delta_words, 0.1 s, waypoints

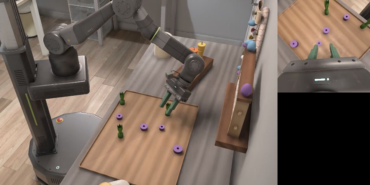R 105 838 893, -50 82 -28, -49 0 87, 40. Base. Camera 934, -1 64 77, 100 1 0

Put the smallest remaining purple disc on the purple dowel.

R left 11 down 22 near 28 cw 10 B500500500
